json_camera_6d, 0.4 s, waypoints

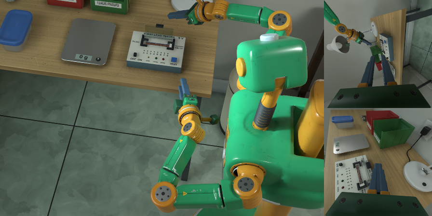R 36 -335 1839, -70 -5 71, 55 -67 50, 0. L 66 -72 1625, -10 -62 78, -20 78 59, 19. Camera 1434, 4 -58 -81
{"right": {"position": [0.036, -0.335, 1.839], "rotation": [-0.453, -0.739, -0.498, 0.552, -0.671, 0.495], "gripper": 0.000}, "left": {"position": [0.066, -0.072, 1.625], "rotation": [0.974, 0.098, 0.205, -0.204, 0.779, 0.594], "gripper": 0.019}}

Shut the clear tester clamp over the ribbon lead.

{"right": {"position": [0.034, -0.315, 1.857], "rotation": [-0.451, -0.737, -0.503, 0.552, -0.673, 0.491], "gripper": 0.000}, "left": {"position": [0.066, -0.072, 1.625], "rotation": [0.974, 0.098, 0.205, -0.204, 0.779, 0.593], "gripper": 0.019}}
